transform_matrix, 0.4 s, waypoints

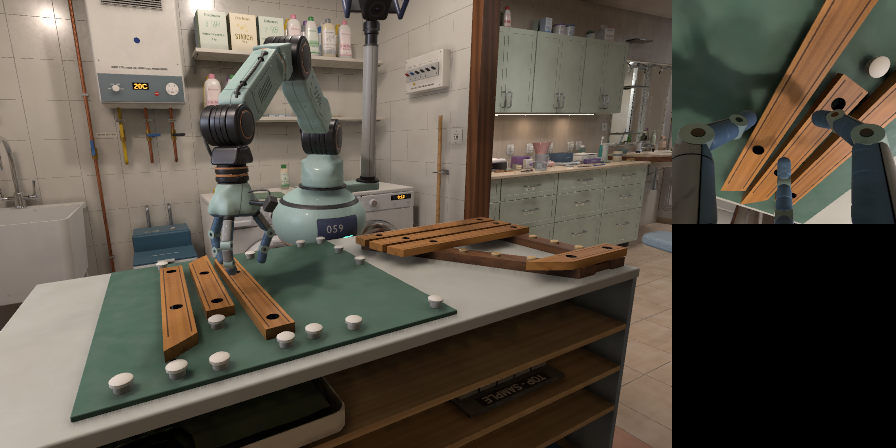R 483 -401 74, 0 -1 -100, 4 -100 1, 72, tips 0 -44 147, 38 22 146, -38 22 147. Base. Camera 1203 -534 294, -88 42 -21, 43 90 -3
matrix: 0.999 0.038 0.004 0.483 0.038 -0.999 -0.011 -0.401 0.003 0.011 -1.000 0.074; gripper: 0.072; thumb: 0.000 -0.044 0.147; index: 0.038 0.022 0.146; middle: -0.038 0.022 0.147
base: 0.000 0.000 0.000

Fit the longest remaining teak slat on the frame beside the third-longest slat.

matrix: 0.999 0.038 0.004 0.484 0.038 -0.999 -0.011 -0.401 0.003 0.012 -1.000 0.032; gripper: 0.073; thumb: 0.000 -0.045 0.147; index: 0.039 0.023 0.146
